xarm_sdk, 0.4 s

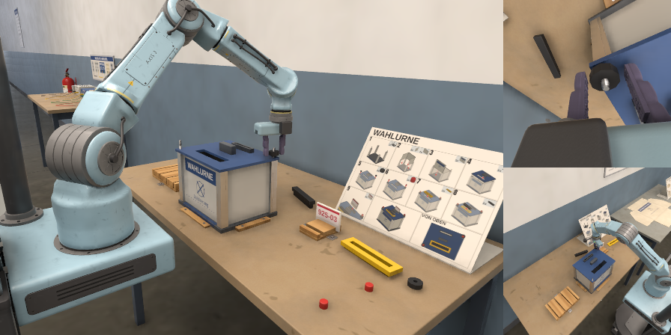R 609 51 1012, 0 0 -100, -97 26 0, 40. Camera -97 -738 1297, 58 76 -31, 80 -60 1
arm.set_servo_cartesian([609.2, 50.8, 1011.8, 179.8, -0.3, -105.2])
arm.set_gripper_position(474)

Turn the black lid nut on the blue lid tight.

arm.set_servo_cartesian([606.5, 67.8, 1011.8, 179.9, -0.3, -50.4])
